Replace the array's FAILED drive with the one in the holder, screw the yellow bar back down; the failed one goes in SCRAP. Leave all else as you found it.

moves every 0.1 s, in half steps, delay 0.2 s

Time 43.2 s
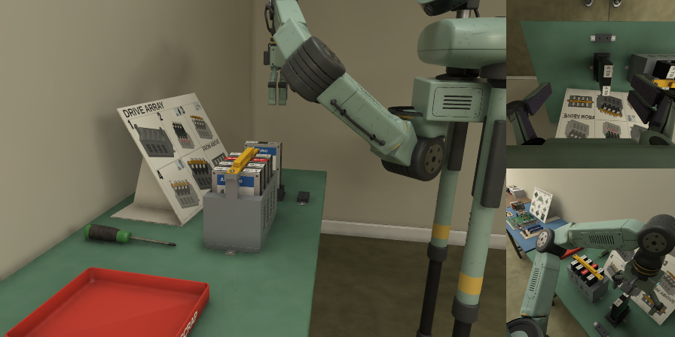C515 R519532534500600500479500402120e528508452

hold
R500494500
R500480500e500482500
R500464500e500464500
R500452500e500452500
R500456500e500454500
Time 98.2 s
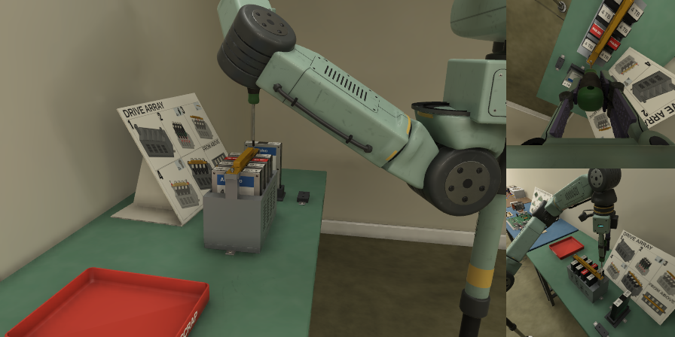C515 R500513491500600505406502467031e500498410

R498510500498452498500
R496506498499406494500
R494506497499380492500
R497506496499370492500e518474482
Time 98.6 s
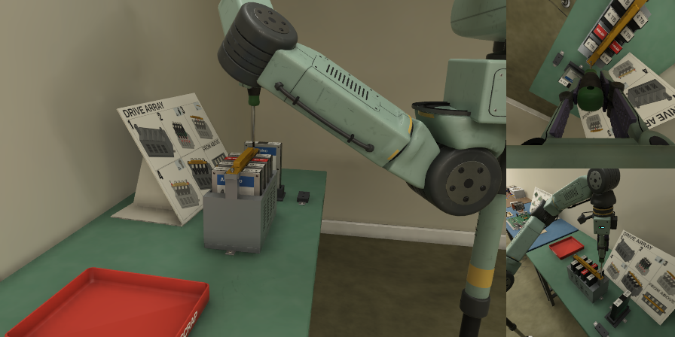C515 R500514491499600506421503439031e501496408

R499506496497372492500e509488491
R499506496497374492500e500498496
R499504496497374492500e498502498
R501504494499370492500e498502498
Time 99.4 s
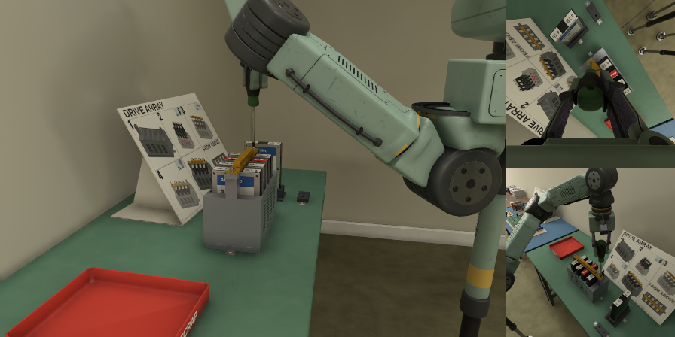C515 R500514490499600506577504437030e503493405

R504504499499374492500e498502500
R502504498499374492500e498502500
R504504500499374492500e498502502
R504504502499374492500e498502504
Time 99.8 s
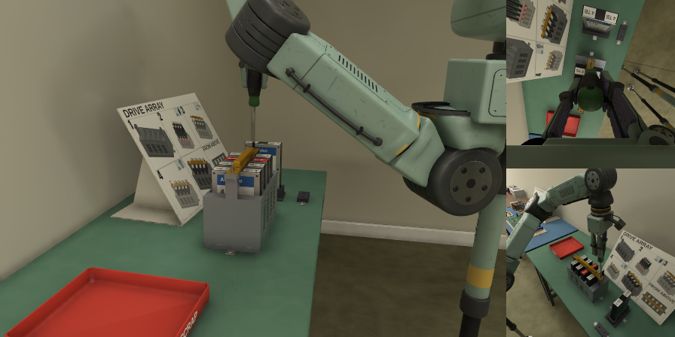C515 R501514489499600505598500521030e503492404

R504504502499374492500e500502504
R502504502499374492500e500502504
R501504504499372492500e500502504
R500504504499374492500e498502504
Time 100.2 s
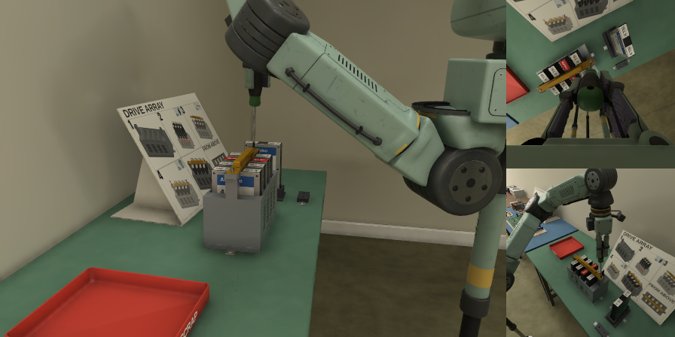C515 R501514490499600505535495594030e503492405

R500504504499374492500e498502504
R500504504499382494500e498504504
R500504502499424496500
R498504500498468498500
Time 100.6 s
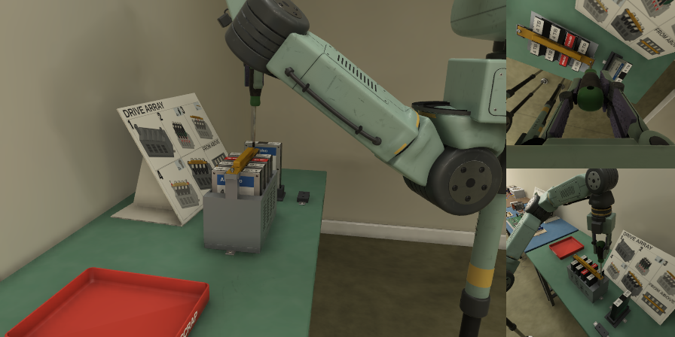C515 R501514491499600505454495588031e503492406

R498504500
hold
hold
R500498500e498504504
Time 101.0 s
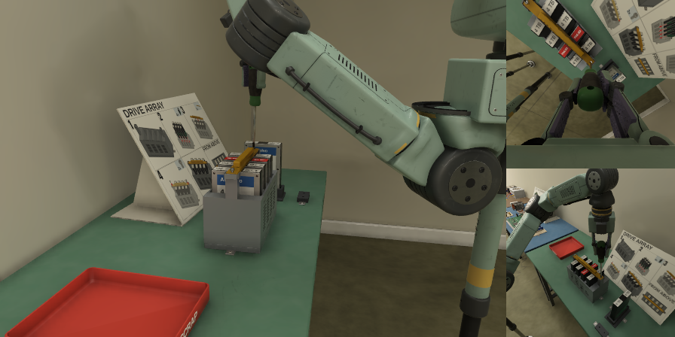C515 R501514491500600505448495585031e504492406

R500492498500508500500e495508507
R500490498500550502500e486520512
R500494496500596504500e478532517
R500498496499620506500e480532516
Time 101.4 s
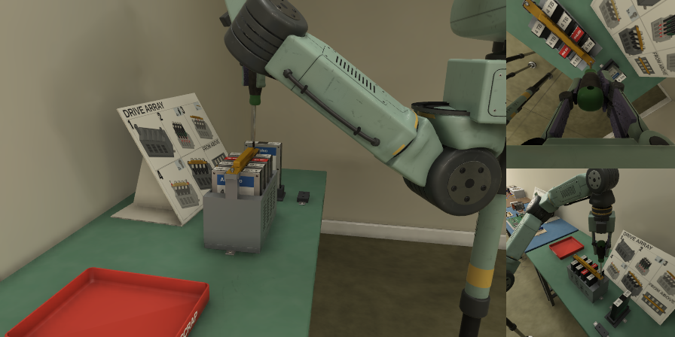C515 R501513490500600505460495591031e502494407

R500502496499624508500e489518507
R499500496501628508500e498504500
R499498496501628506500e500500496
R496500498499624506500e500500496
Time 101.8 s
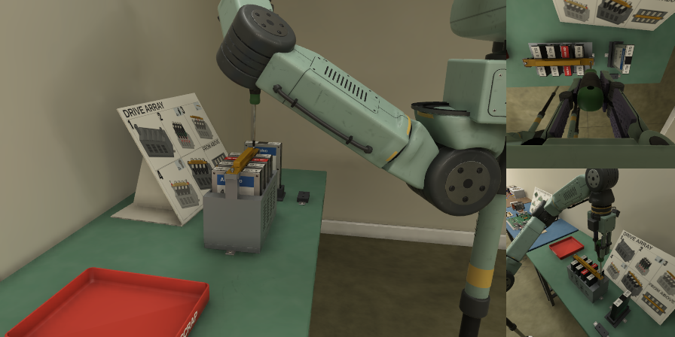C515 R501513490500600505545496589031e500498409

R496500498499624506500e500498498
R496500500501624506500e500500498
R496500500501626506500e500500498
R496500501501626506500e500500500
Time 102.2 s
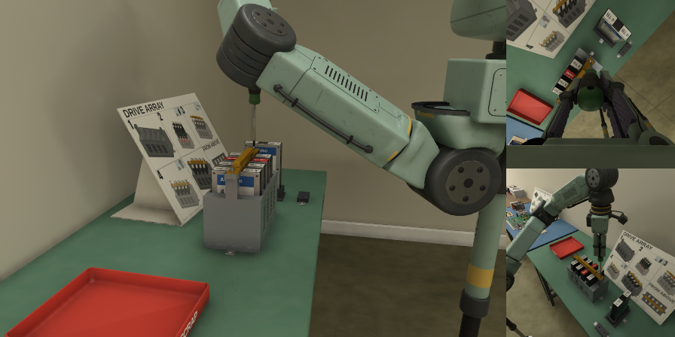C515 R501513489500600505597499523031e500498409

R496500501501626508500e500498502
R496500501501628508500e500500502
R498498502499626506500e502498502
R498498504499626506500e501498504
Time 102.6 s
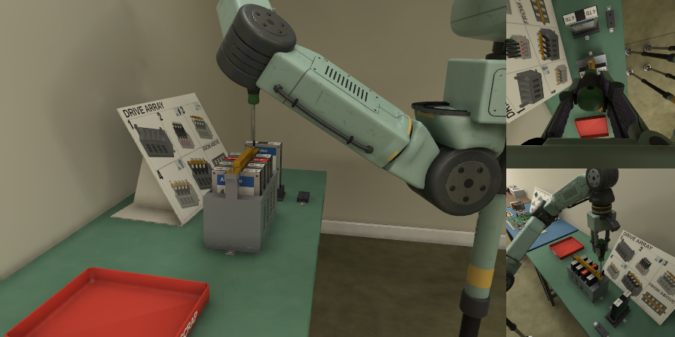C515 R500513490500600505571504430031e499498408

R500500504499626506500e501498504
R500500504501628508500e500500504
R501500504501628506500e500500504
R501498504501626506500e501498504
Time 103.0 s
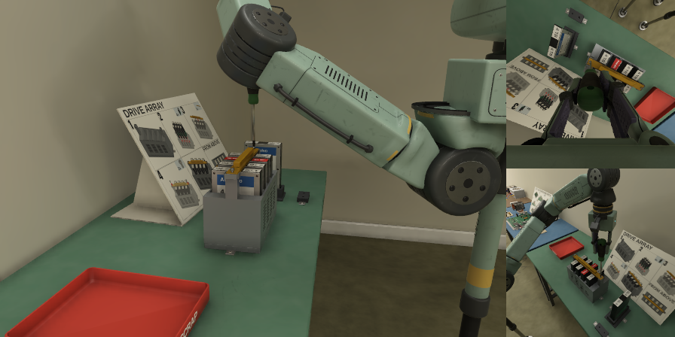C515 R499513490500600505501505400031e500498409

R501500504499626506500e501498504
R504500502499626508500e501500504
R504500502501616506500e500500502
R504506502501578504500
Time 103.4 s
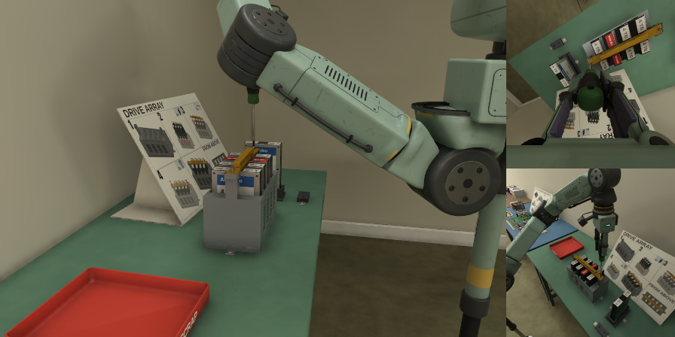C515 R500513491500600505423503436031e500498410

R500512500500524502500
R498510500500456498500
R496506498499404494500e519468478
R496504498499378494500
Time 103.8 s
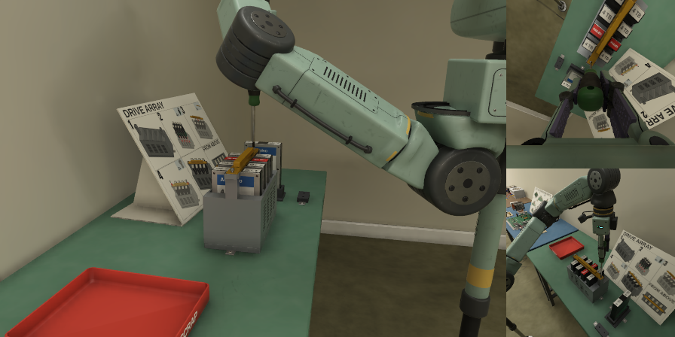C515 R500514491500600506410502456031e500498409

R497504496499374494500e518474484
R497504496499372494500e507492493
R499504496497372492500e500500498
R499504496497372492500e500500498
